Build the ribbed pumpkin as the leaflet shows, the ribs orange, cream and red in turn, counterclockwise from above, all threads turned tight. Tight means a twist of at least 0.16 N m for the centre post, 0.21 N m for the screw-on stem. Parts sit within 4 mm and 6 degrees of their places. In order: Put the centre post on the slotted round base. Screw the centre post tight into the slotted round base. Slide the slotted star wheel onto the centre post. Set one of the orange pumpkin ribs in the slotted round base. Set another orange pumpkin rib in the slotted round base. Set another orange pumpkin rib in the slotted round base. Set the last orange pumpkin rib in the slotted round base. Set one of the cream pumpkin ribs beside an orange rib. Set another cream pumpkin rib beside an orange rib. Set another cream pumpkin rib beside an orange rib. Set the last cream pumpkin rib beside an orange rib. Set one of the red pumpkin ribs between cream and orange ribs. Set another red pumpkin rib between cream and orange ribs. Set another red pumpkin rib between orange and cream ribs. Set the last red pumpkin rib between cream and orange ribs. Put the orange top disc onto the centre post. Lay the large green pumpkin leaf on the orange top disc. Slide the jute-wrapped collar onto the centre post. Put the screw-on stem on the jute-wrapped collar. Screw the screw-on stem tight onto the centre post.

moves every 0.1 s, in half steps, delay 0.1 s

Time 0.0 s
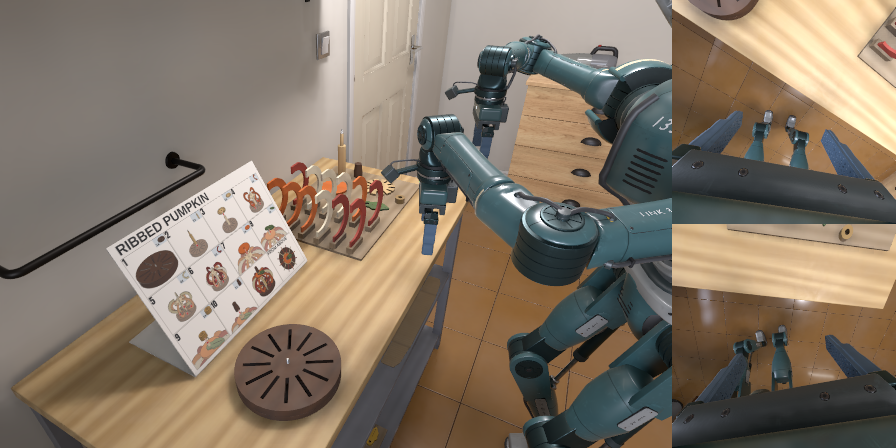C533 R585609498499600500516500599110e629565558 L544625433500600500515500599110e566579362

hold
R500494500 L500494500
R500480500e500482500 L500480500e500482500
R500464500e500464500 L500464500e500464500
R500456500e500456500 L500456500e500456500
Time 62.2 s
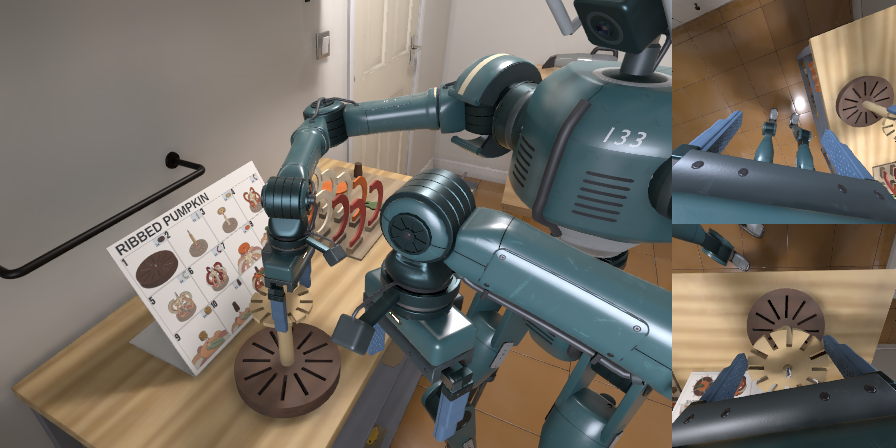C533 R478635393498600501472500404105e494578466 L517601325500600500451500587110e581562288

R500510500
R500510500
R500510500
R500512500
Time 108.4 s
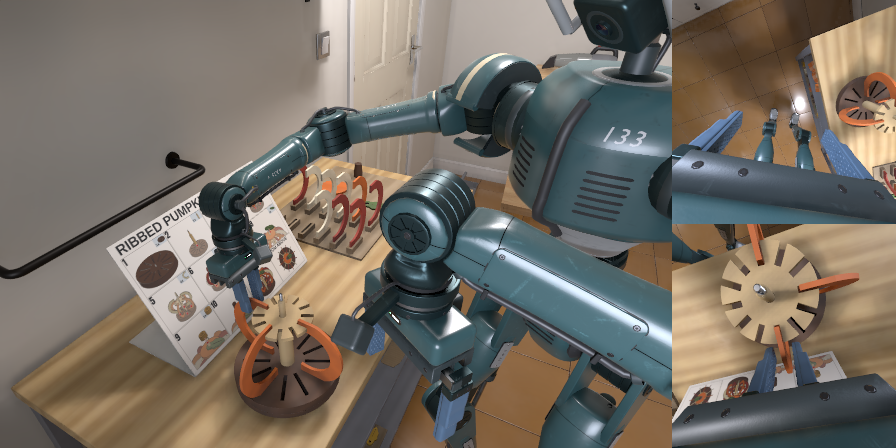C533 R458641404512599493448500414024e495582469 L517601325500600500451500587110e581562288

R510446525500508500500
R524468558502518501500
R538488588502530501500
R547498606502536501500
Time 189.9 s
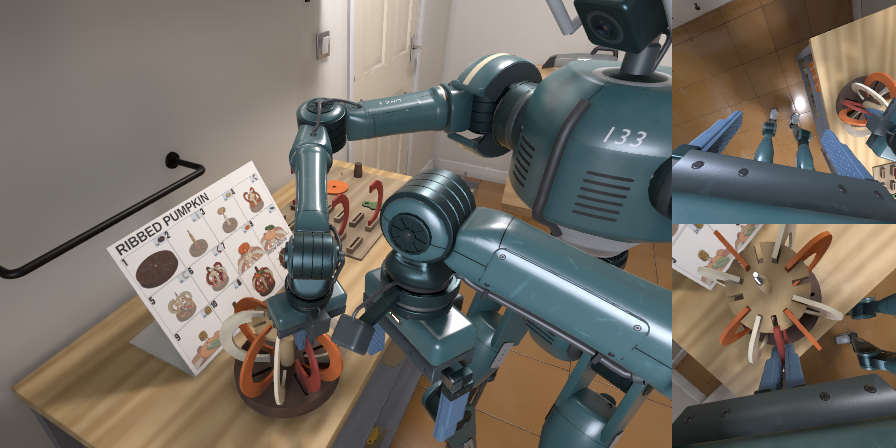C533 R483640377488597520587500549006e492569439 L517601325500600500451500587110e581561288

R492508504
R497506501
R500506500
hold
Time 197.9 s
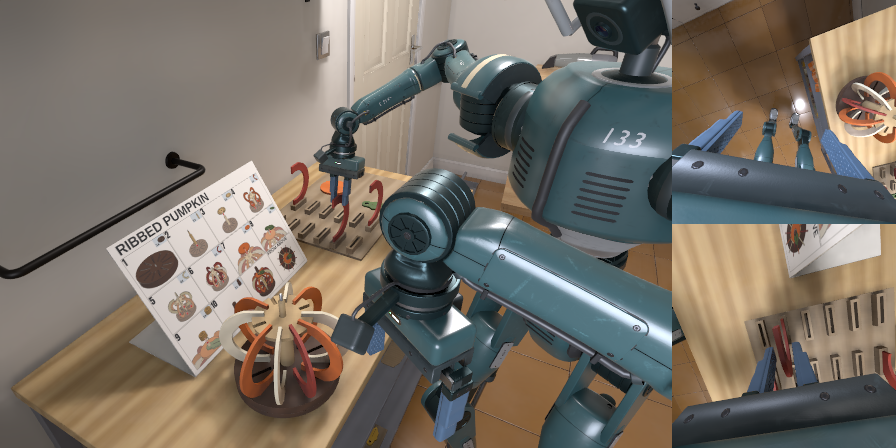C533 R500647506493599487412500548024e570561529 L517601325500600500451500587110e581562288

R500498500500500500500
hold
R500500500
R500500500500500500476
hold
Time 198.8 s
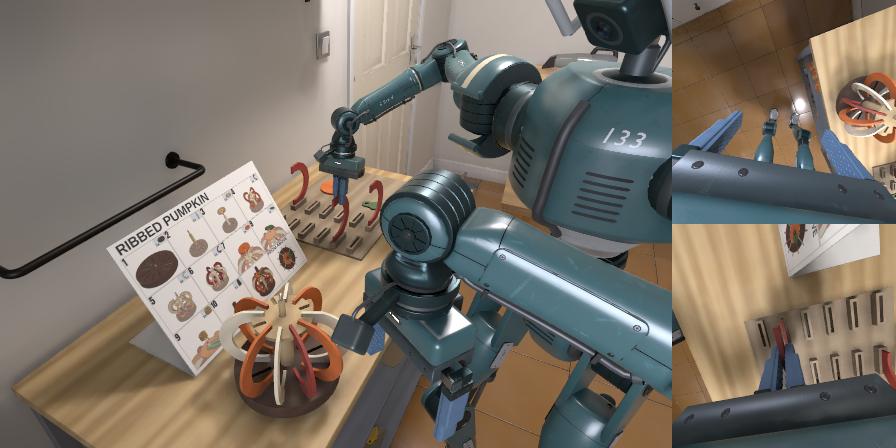C533 R500647506493599487412500548006e570561529 L517601325500600500451500587110e581562288

R500498500
R500482500e513506500
R500462500
R500438500
R501418498
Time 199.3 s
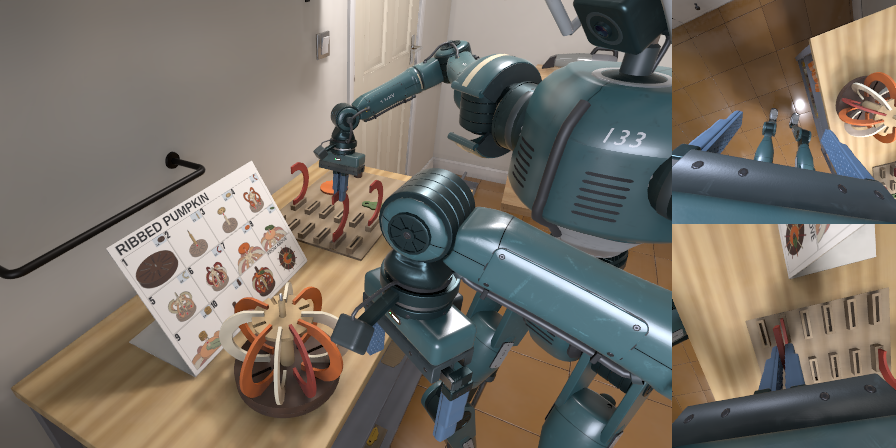C533 R500642506493599487412500548006e573561529 L517601325500600500451500587110e581562288

R497398490502494501500e520488499
R491388478502486501500e504492499
R481396453504472501500e474494501
R471416428506456502500e442500502
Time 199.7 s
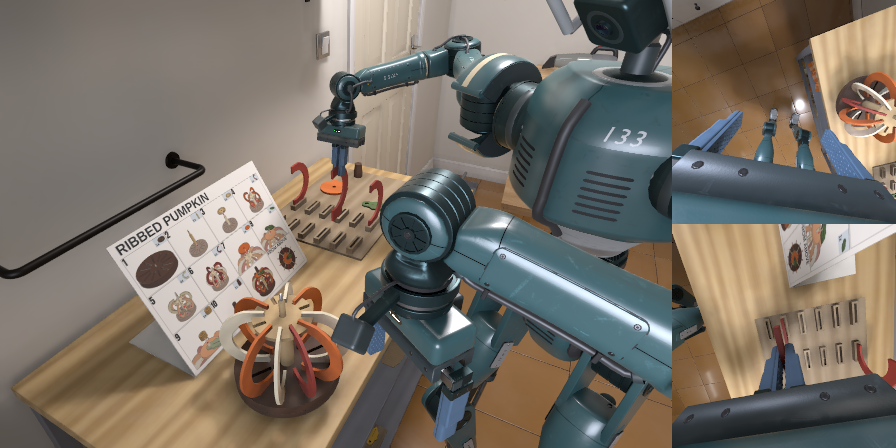C533 R499619502493599488409498541006e573559529 L518601325500600500451500587110e581562288

R462448405508444503500e413506500
R457474391508436503500
R456488386508432503500
R454490386506432502500
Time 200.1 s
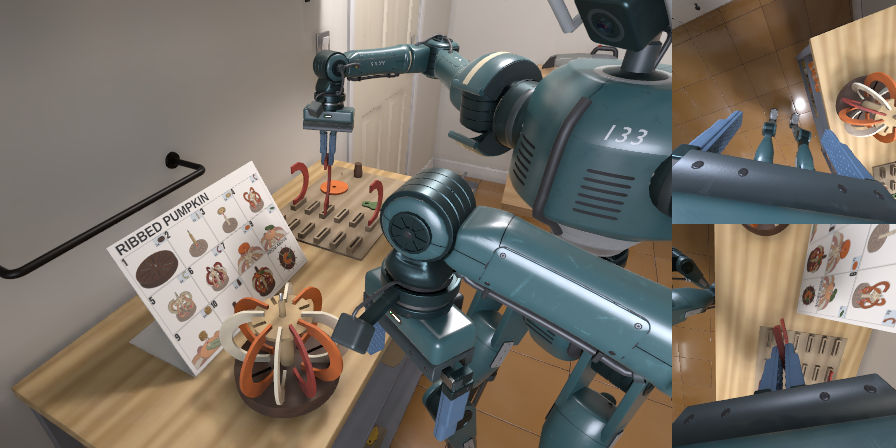C533 R490609481495599491400495499006e551559527 L518601325500600500451500587110e581561288

R454490386506432502500
R454490386506432500500
R454492386506432500500
R454492386504434501500
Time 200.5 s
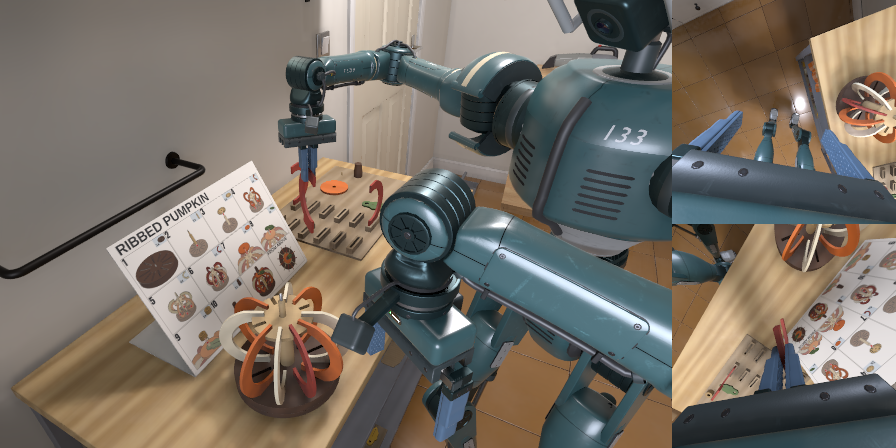C533 R480607456499600495414497450006e524562515 L518601325500600500451500587110e581561288

R456490386502434501500
R456488386503432499500
R454490386503432499500
R454490386503432499500
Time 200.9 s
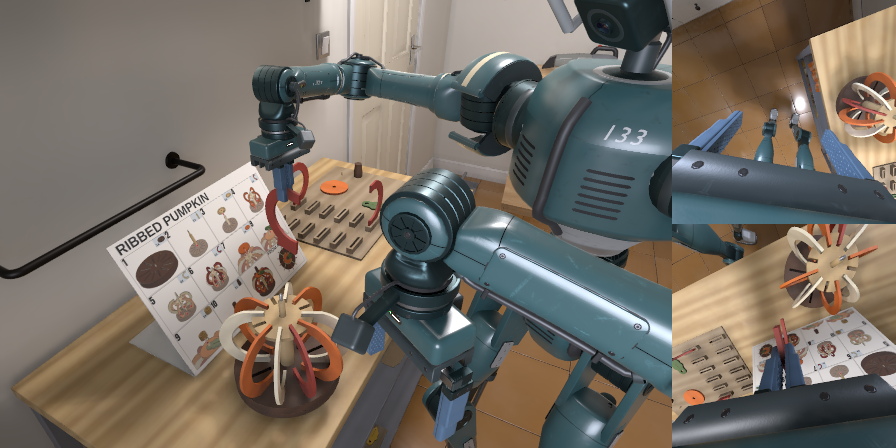C533 R470604432502600498449499414006e503565494 L517601325500600500451500587110e581561288

R454490386503432499500e439492380
R454490386501432498500e449484375
R452490385501432498500
R454492386499432497500
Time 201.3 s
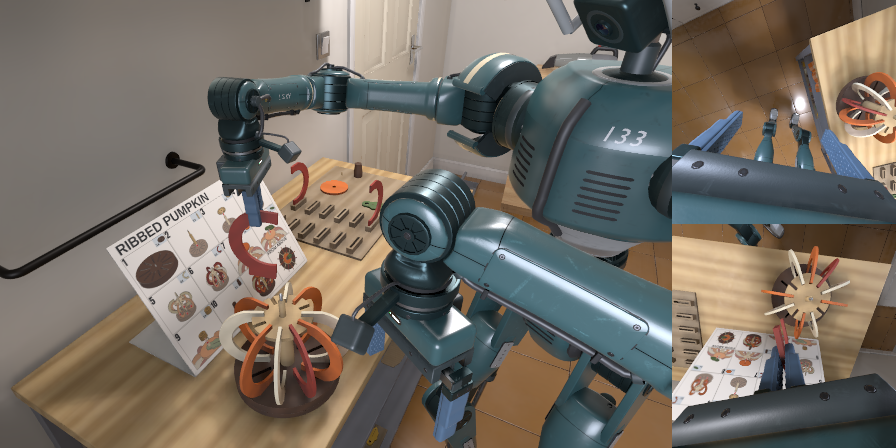C533 R460602407505600502498502400006e492563466 L517601325500600500451500587110e581561288

R457498391499436496500
R459514402499442496500
R470552430499458497500
R483590460498476499500
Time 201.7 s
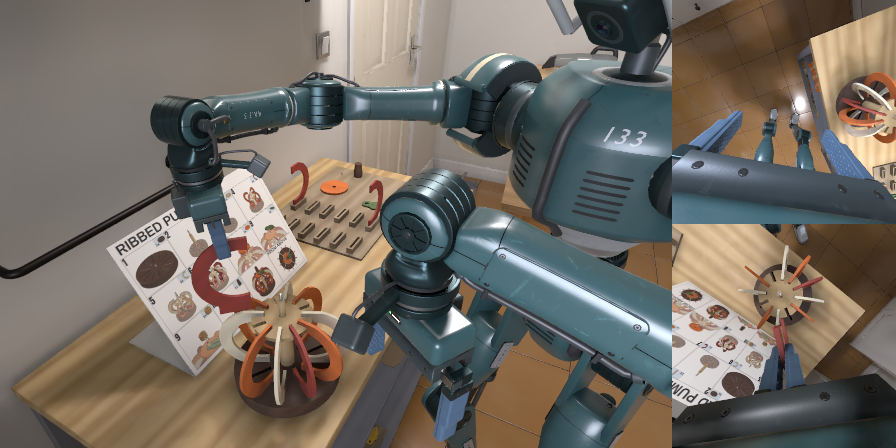C533 R452604385508600505542501409006e492562439 L517601325500600500451500587110e581561288

R494610487500490500500
R503610499501498496500
R511598504503500491500
R519580507507500488500
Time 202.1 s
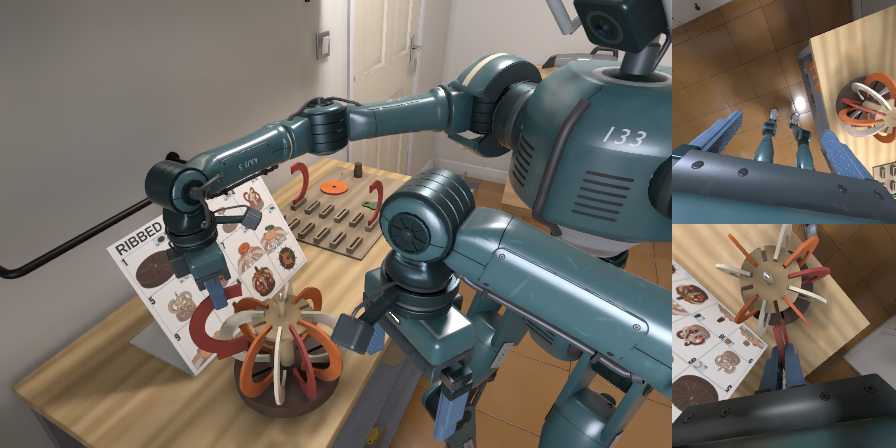C533 R451626382511599507548501413006e493572435 L517601325500600500451500587110e581561288

R519562507506500489500
R515546505505500491500
R508524503504500495500
hold
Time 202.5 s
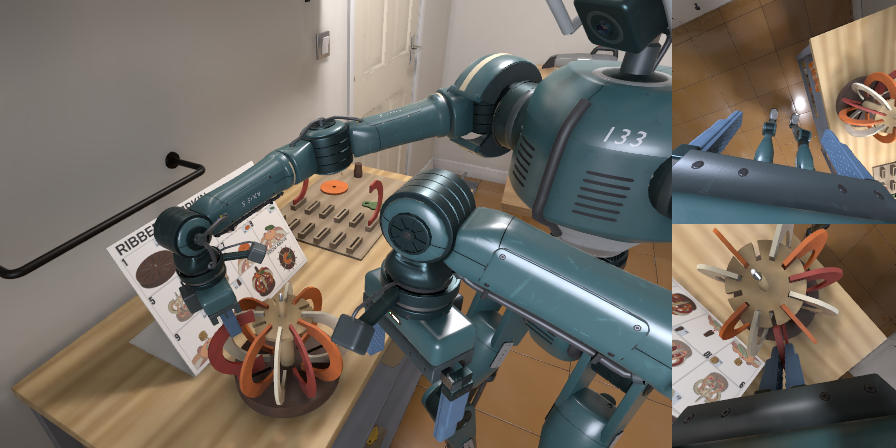C533 R455639383518598511549501413006e495577432 L517601325500600500451500587110e581561288

hold
hold
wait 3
R502502505
R505506510
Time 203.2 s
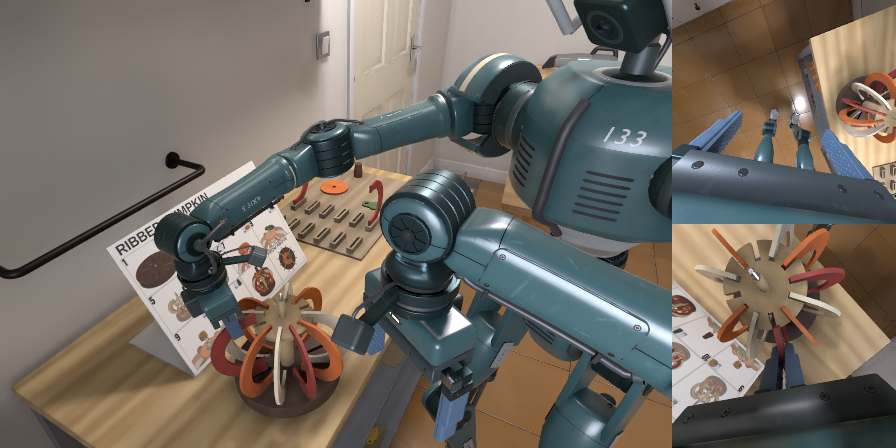C533 R455639383518598511549501413006e495577432 L517601325500600500451500587110e581561288

R506508513
R504506512
R504504508
R501506503
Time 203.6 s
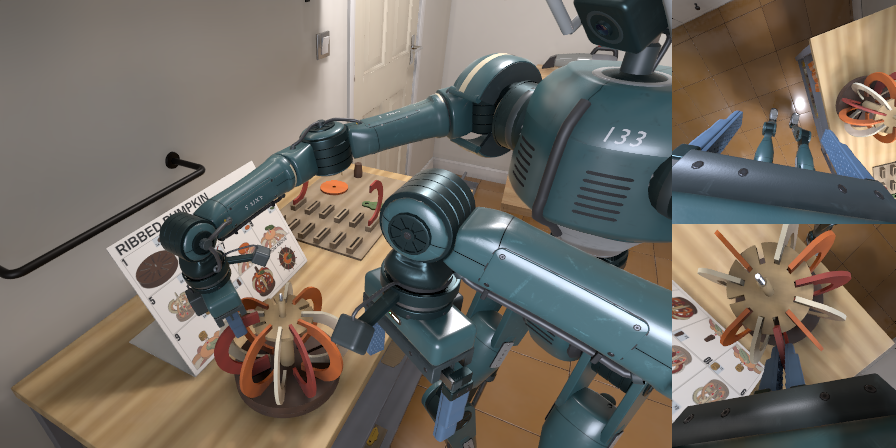C533 R456640385518598511549501413006e494578436 L517601325500600500451500587110e581561288

R500506500
R500506500
hold
hold
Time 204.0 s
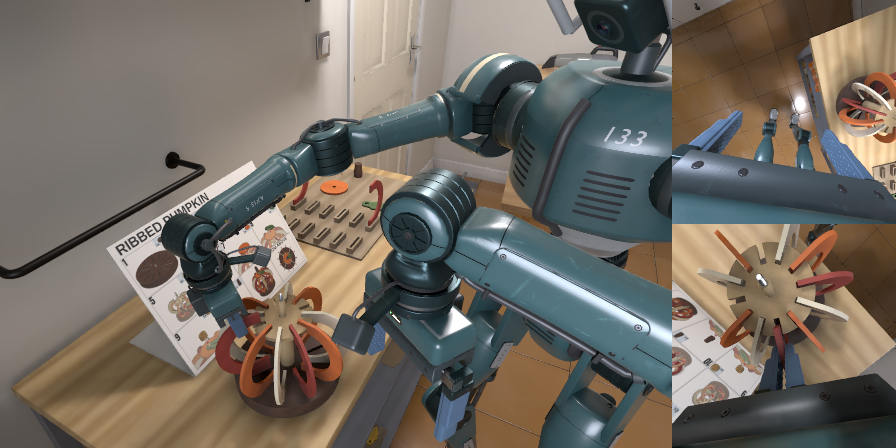C533 R456641386518598511549501413006e494578436 L518601325500600500451500587110e581561288

R499504504
R496502505
R496500505
hold
R500502500
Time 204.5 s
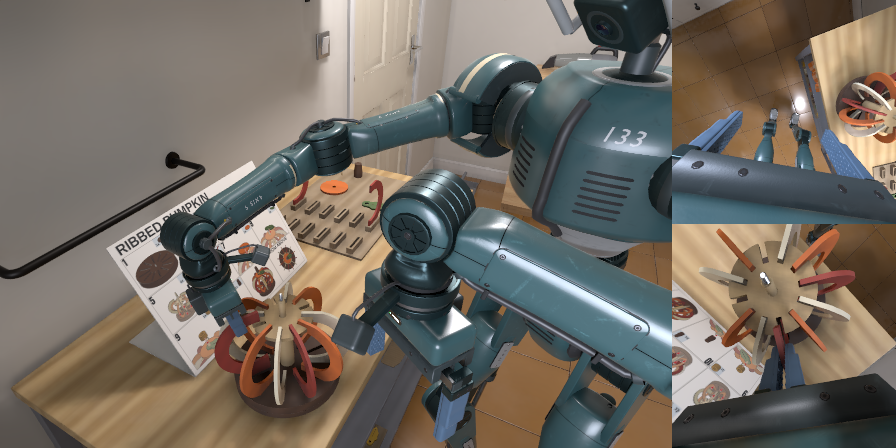C533 R455641386518598511549501413006e494578436 L517601325500600500451500587110e581561288

R503504499
R503504497
R501506496
hold
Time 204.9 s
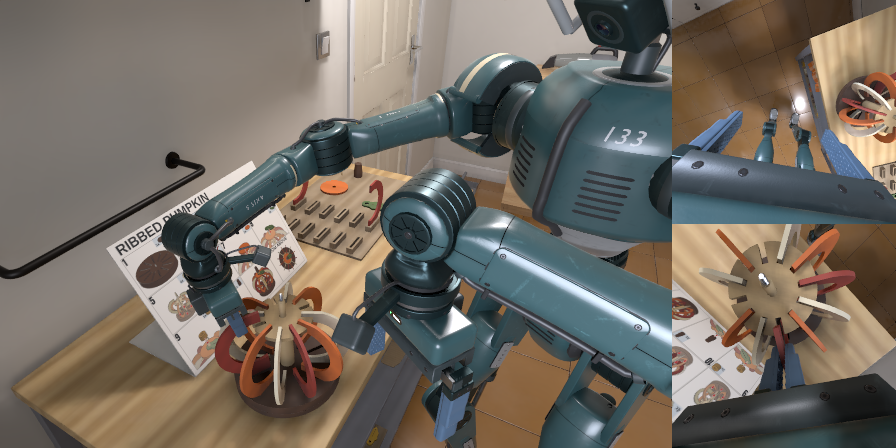C533 R455641386518598512549502413006e494578436 L518601325500600500451500587110e581561288

hold
hold
R503504497
R505502493
R505500493
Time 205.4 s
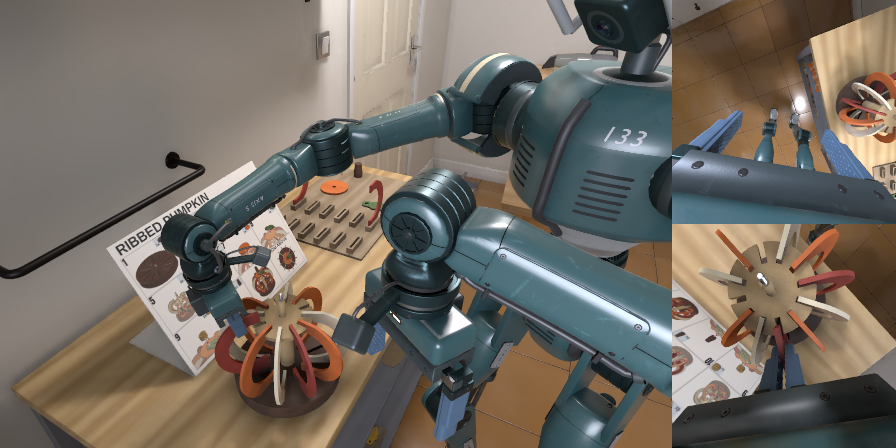C533 R456641386518598512548502413006e494578435 L518601325500600500451500587110e581561288

hold
R500502500
R499502502
R499502502
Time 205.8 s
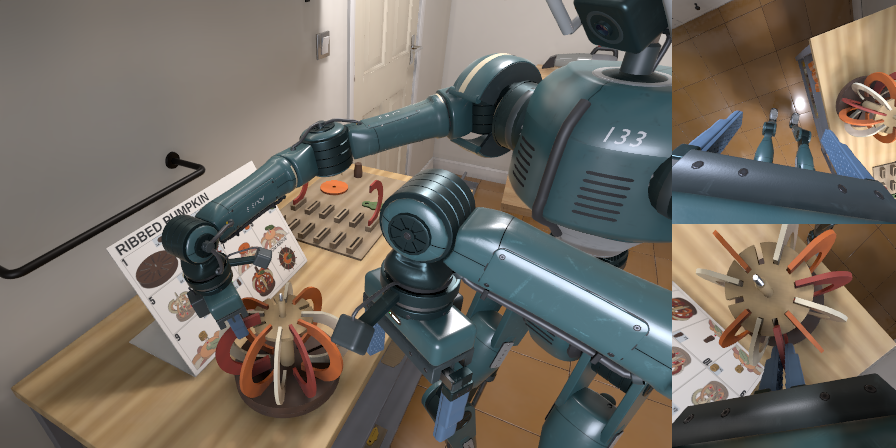C533 R456641385518598512549502413006e494579435 L518601325500600500451500587110e581561288

R499502504
hold
hold
hold
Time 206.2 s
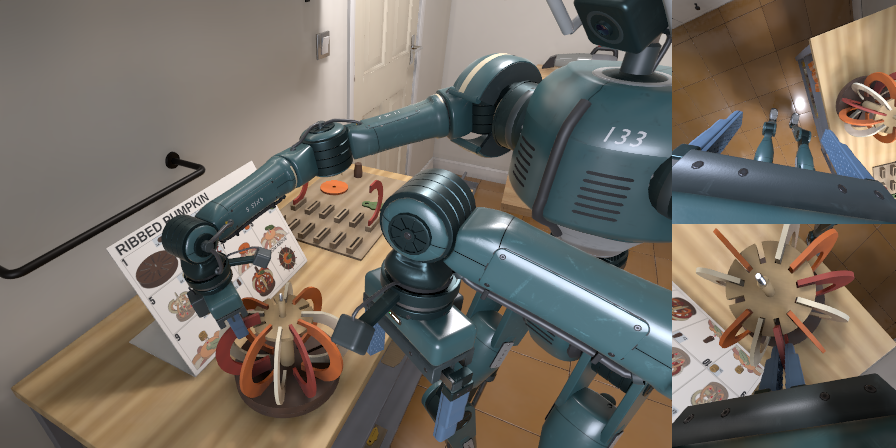C533 R456641386518598511549501413006e494579436 L517601325500600500451500587110e581561288

R498502499
R496502501
hold
R497502503
R499506502
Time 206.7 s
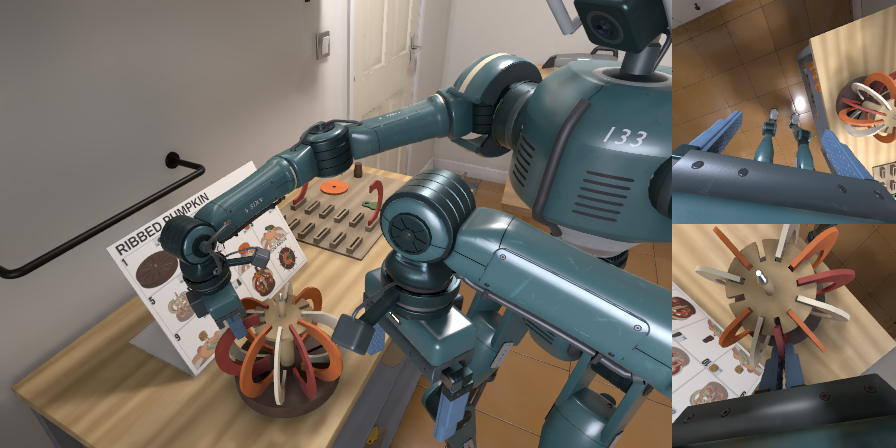C533 R455642386519598511549501413006e494579435 L518601325500600500451500587110e581561288

R499508502
R499508502501500503500
R501508503499500504500
R505508504498500506500
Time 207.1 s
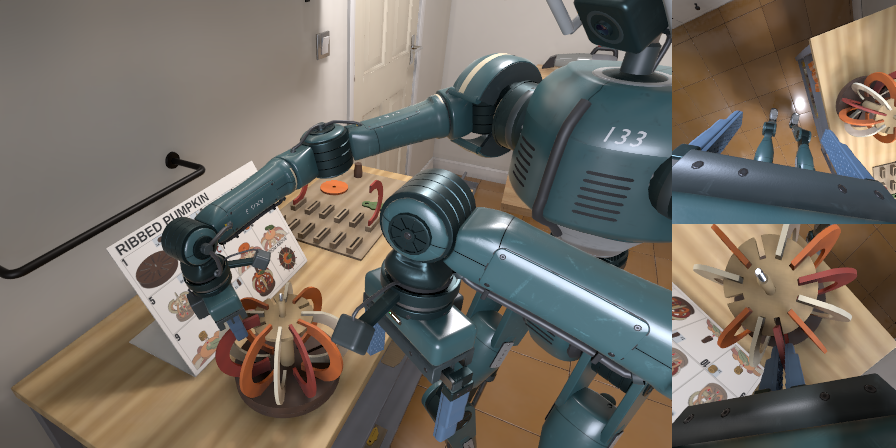C533 R455643386518598511549501413006e494579437 L518601325500600500451500587110e581561288

R500500500500500500500
R498500499500500500500
R498500499
hold
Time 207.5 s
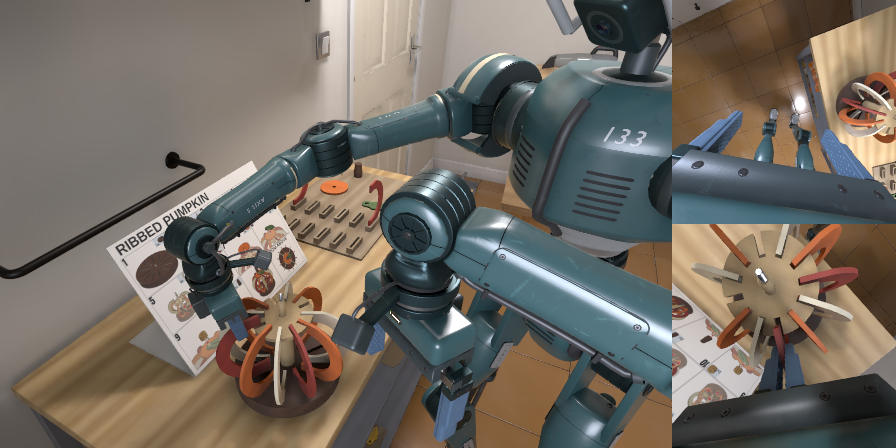C533 R455643386517598510549500413006e494579437 L517601325500600500451500587110e581561288

R500500500502500501500
hold
hold
R500496500
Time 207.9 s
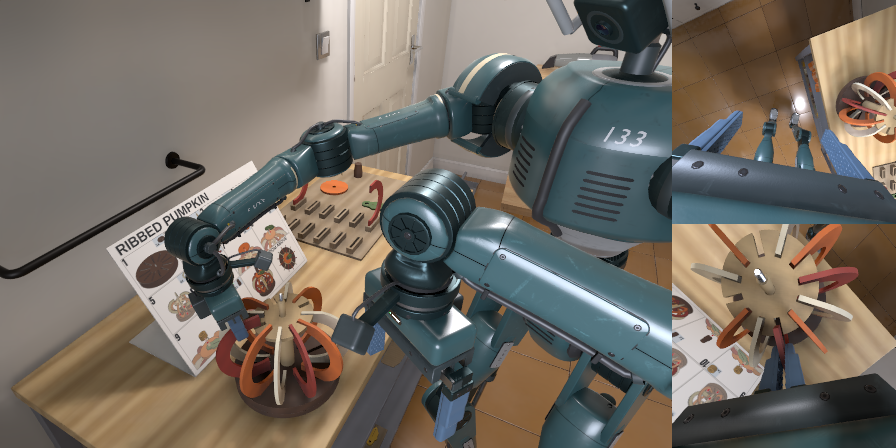C533 R455643386517598510549501413006e494579437 L518601325500600500451500587110e581561288

R500490500503500499500
R501490498504500499500
hold
hold
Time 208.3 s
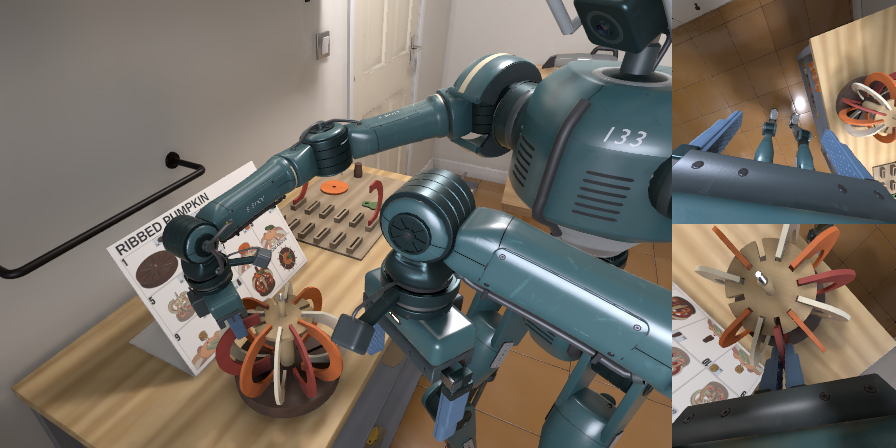C533 R456642385517598512549502413006e494579436 L517601325500600500451500587110e581561288

hold
R499500502
hold
hold
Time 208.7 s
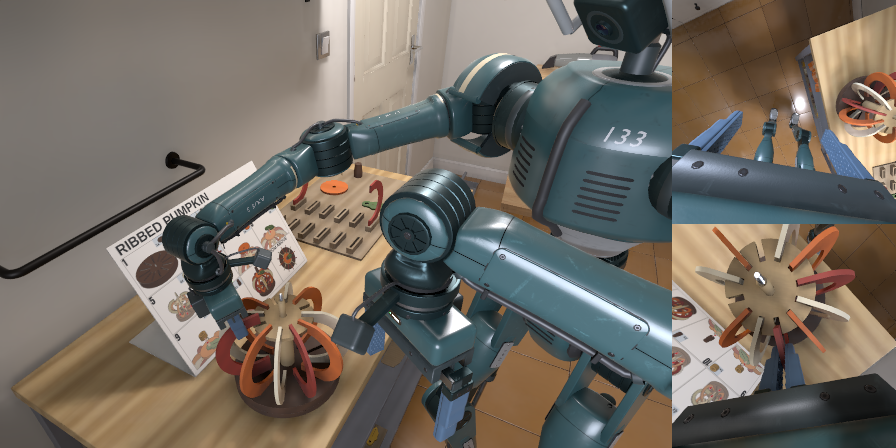C533 R456642385517598512549502413006e494579436 L517601325500600500451500587110e581561288

hold
R496500499
R494502498
R496504499
R499506502501500503500
R499508502
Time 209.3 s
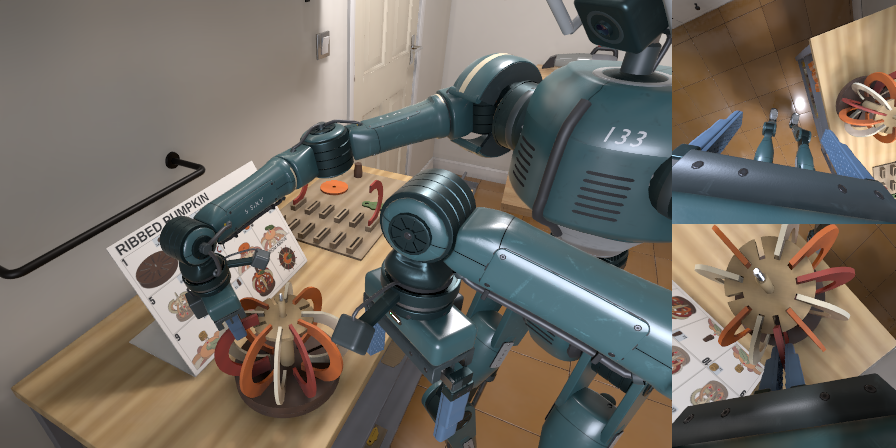C533 R455642385518598512549502413006e494579435 L518601325500600500451500587110e581561288

R499508502
R501506503499500504500
R503506503
R503506503498500506500
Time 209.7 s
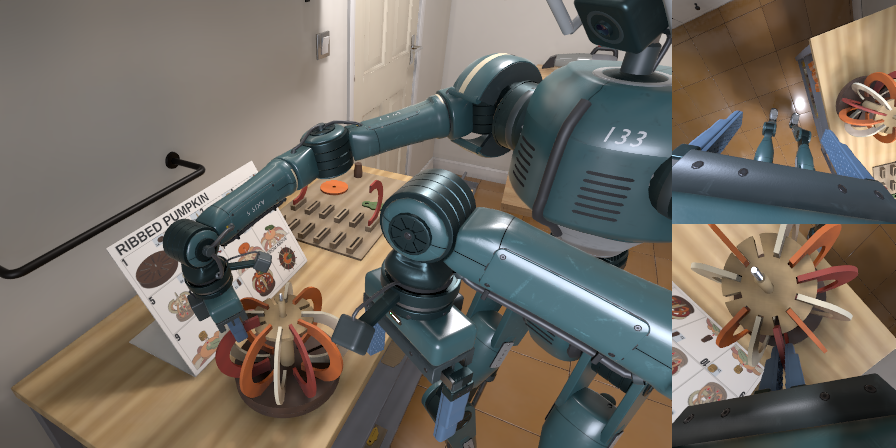C533 R455643385516598511549502413006e494580437 L518601325500600500451500587110e581561288

R505508504498500506500
R505506504498500506500
R505506504499500504500
R505506504499500504500
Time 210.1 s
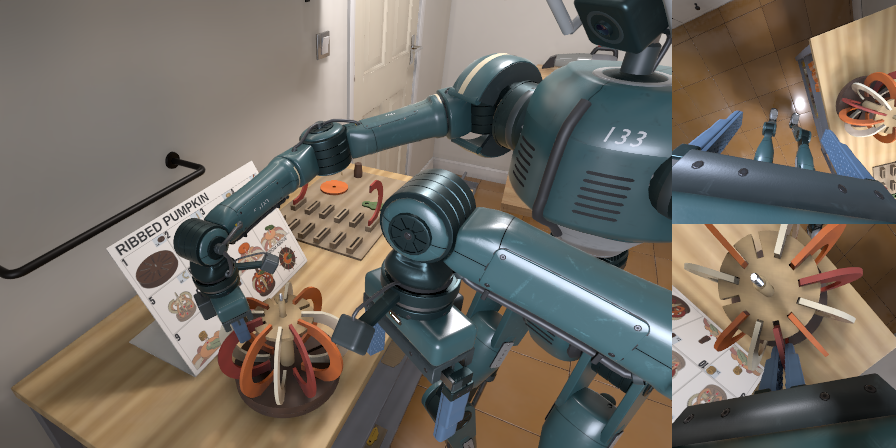C533 R456645386512599509549502413006e494580442 L517601325500600500451500587110e581561288

R503506503499500504500
hold
hold
R500502500500500500518
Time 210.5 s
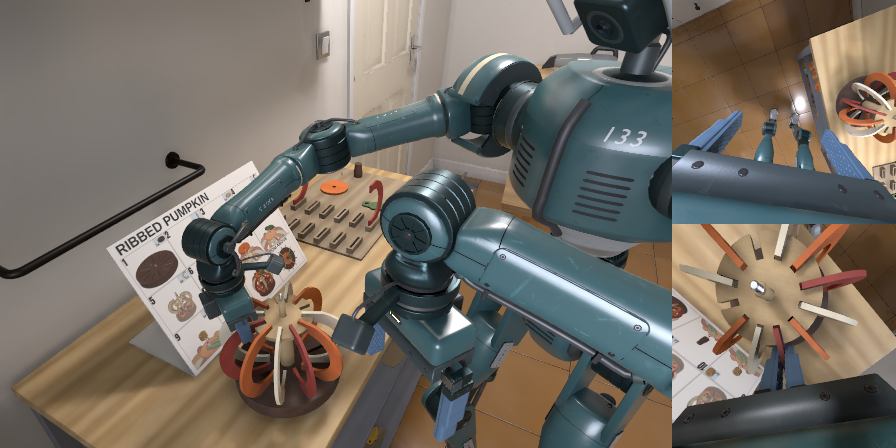C533 R457646386511599508549501413006e493581443 L518601325500600500451500587110e581561288

hold
hold
hold
hold
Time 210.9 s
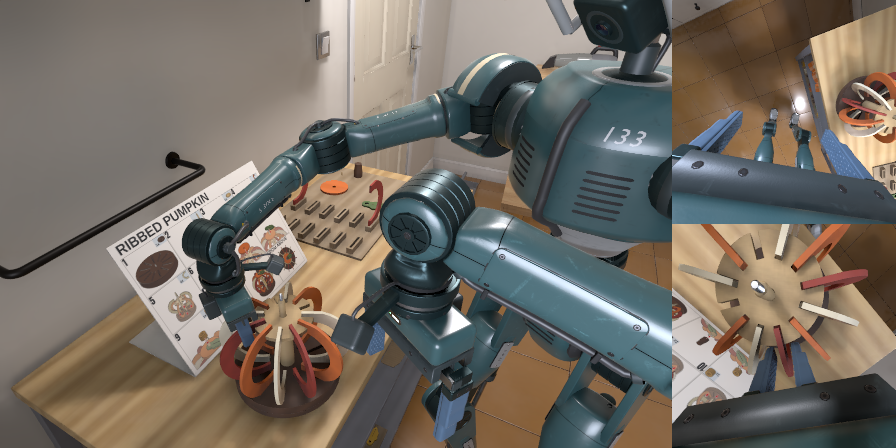C533 R457646387511599508549501413024e493581444 L517601325500600500451500587110e581561288

R500490500
R499476502
R499458502
R500446500
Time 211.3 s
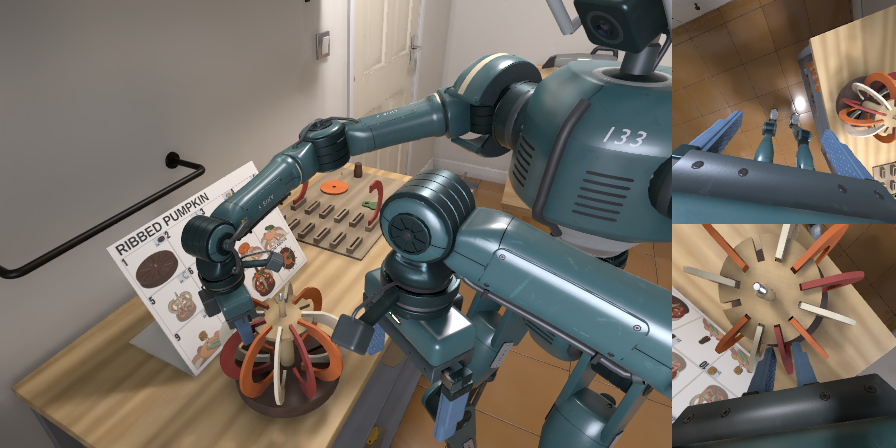C533 R457642387511599508549501413024e493579445 L517601325500600500451500587110e581561288

R501430498
R500416500
R500420500
R500442500
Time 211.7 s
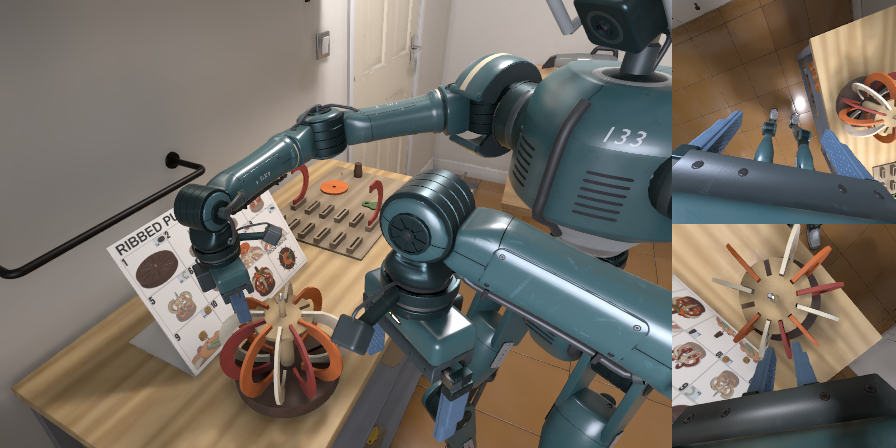C533 R457626387510599507548501413024e492571446 L517601325500600500451500587110e581561288

R502468501
R502488501
hold
hold
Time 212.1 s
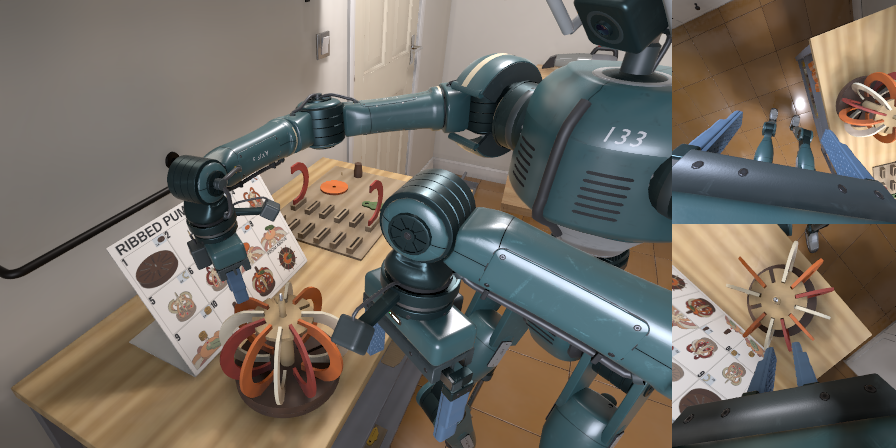C533 R457620387511599507549501413024e491570446 L517601325500600500451500587110e581561288

B499499499
B492494495
B480486488
R501498504 B468479481
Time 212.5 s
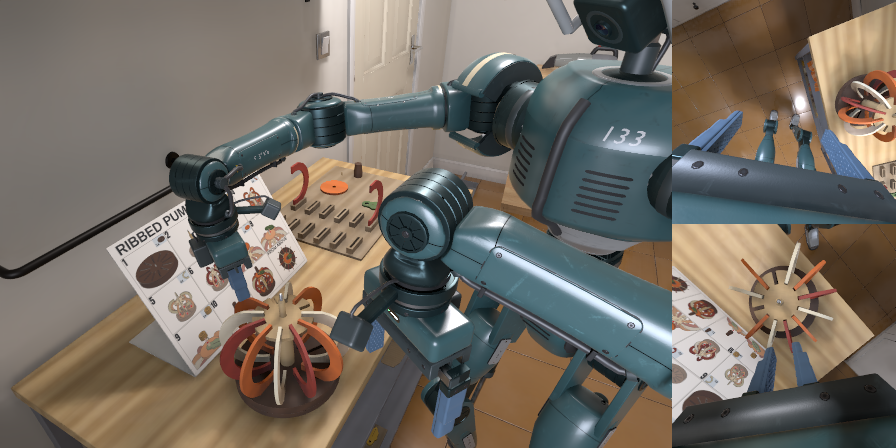C533 R459621392511599508547502412024e494570452 L518601330500600501452500588110e581561293

B462475477
R501498503499500502500 B462475476
B468478480
B478485487
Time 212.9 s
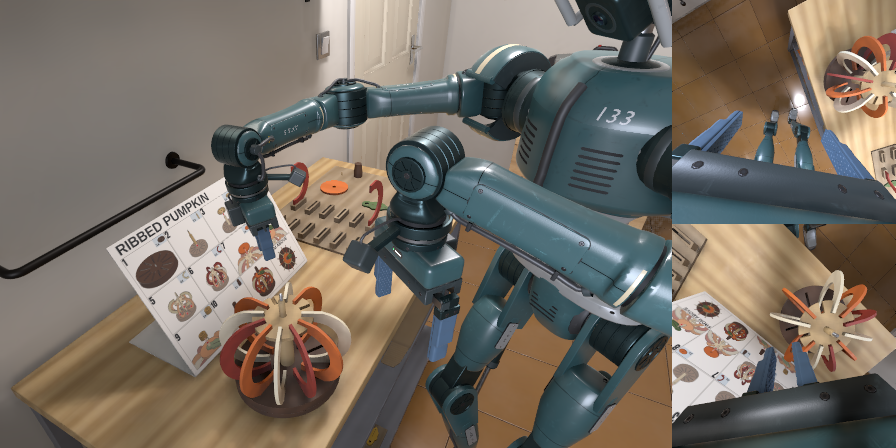C533 R467620420511599506541501409024e506570476 L522600354500600500458500591110e582561312

hold
hold
hold
hold
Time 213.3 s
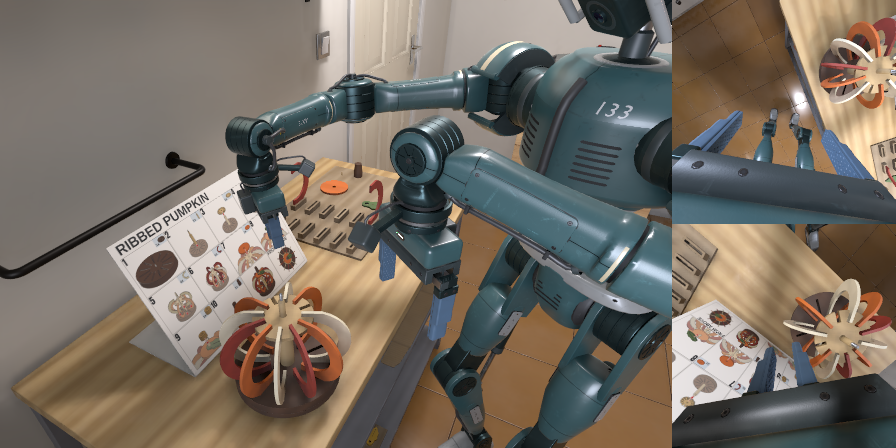C533 R468621423511599507540502409024e508570479 L522601356500600500459500591110e582561314

hold
hold
hold
hold
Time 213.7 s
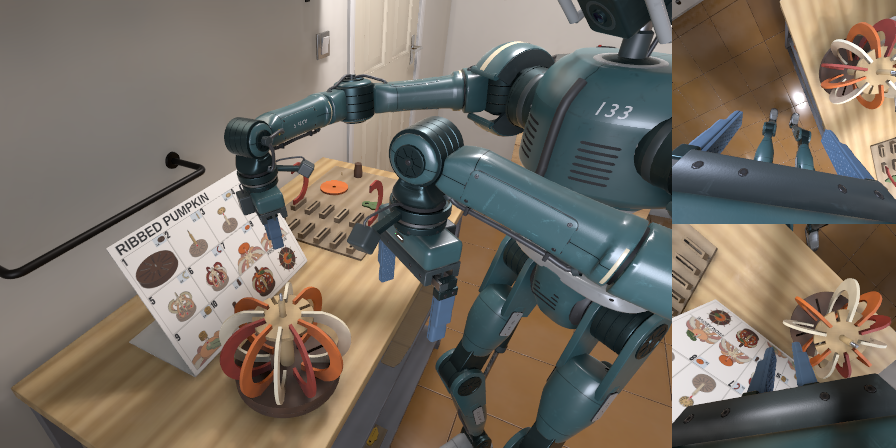C533 R468620423511599507540502408024e508570479 L522601356500600500459500591110e582561314

hold
R509502516499512502500
R521506537501526503500
R537510569501544504500
